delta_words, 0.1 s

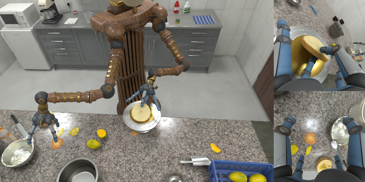R -686 1051 671, -22 93 -30, -86 -4 50, 195, tips 0 -110 179, 109 0 179, 0 109 179, -109 0 179. L -6 1063 901, -33 46 -82, -17 -89 -43, 9, tips 0 15 178, 131 0 170, 0 -14 177, -131 0 170. Camera 2132, -3 71 71, 100 5 0

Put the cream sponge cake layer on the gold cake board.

R right 0m500500500 L right 6 down 16 away 14 tipaway 7 tipright 3 close 2t500500500i505500496m500501500r495500496
